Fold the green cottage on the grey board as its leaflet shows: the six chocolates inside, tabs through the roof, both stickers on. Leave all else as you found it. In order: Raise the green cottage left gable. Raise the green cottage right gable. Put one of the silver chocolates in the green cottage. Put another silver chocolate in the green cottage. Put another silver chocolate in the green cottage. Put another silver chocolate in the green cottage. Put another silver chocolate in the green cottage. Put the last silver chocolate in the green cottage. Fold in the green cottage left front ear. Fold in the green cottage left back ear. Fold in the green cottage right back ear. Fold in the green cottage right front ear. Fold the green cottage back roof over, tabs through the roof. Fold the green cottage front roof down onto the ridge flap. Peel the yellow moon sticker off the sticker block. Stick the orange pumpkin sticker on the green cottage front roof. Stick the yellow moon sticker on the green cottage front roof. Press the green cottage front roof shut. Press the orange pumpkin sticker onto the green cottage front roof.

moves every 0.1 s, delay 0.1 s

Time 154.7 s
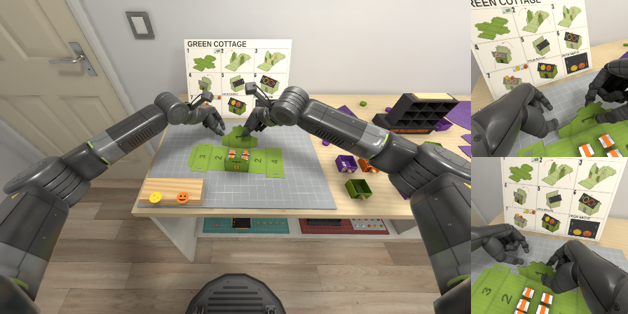C550 R512604367447585498514511598004t515533624i516560626m506544574r490540566l479539559e599572298 L492611376553585495491500400009t515471624i515436625m507457574r490460566l478461559e411579296 E500545

Rt500504500i501495500
Rt500504500i501494500
Rt500504500i501495500
Rt500504500
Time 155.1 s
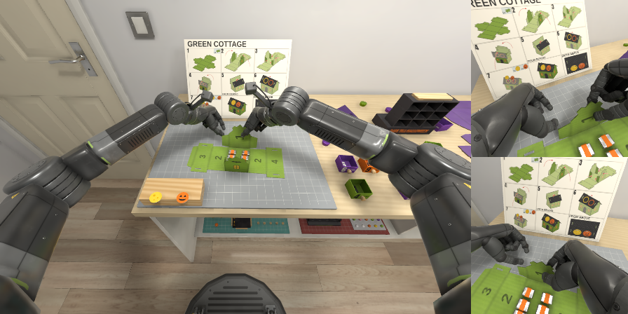C550 R512604367447585498514511598000t515537624i517554626m506544574r490540566l479539559e599572298 L492611376553585495491500400009t515471624i515436625m507457574r490460566l478461559e411579296 E500545

Rt500504500i500497499
Rt500502499i500495498
Rt500506498i501491497m500500498r500500498l500500499
Rt501510496i502487495m500500497r500500497l501500497
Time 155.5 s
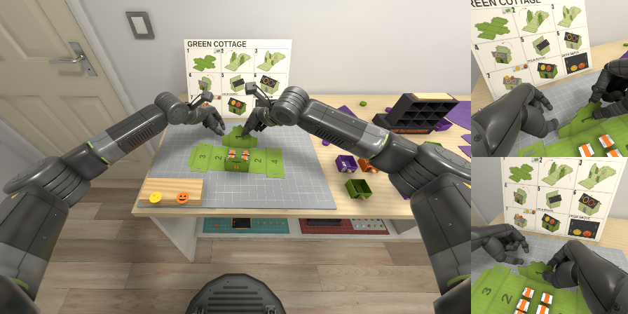C550 R512604367447585498514511598000t515539625i517552626m506544574r490540566l479539559e599572298 L492611376553585495491500400009t515471624i515436625m507457574r490460566l478461559e411579296 E500545

Rt501511496
Rt501512496m500500497r500500497
Rm500500497r500500497l501500497
Rm500500497
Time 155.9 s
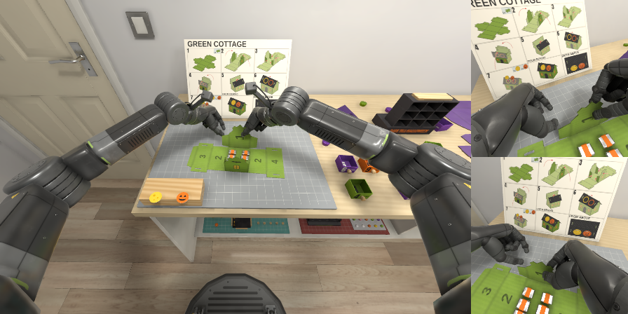C550 R512604367447585498514511598000t515539624i517550625m506544570r490540563l479539557e599572298 L492611376553585495491500400009t515471624i515436625m507457574r490460566l478461559e411579296 E500545

Rt501511496m500500497r500500497
Rm500500497r500500497l500500498
R500500499
R500501499m500500497r500501497l500501498
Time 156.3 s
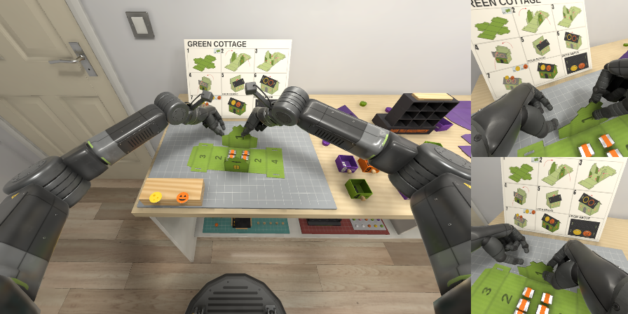C550 R512604367447585498514511598000t515539624i517551625m506544566r491540559l479539554e599572298 L492611376553585495491500400009t515471624i515436625m507457574r490460566l478461559e411579296 E500545

R500502499 L500499497
R500503499500499500500 L500498494
Rm500501498r499501499l500501499 L501498490
R500503498 L501497486
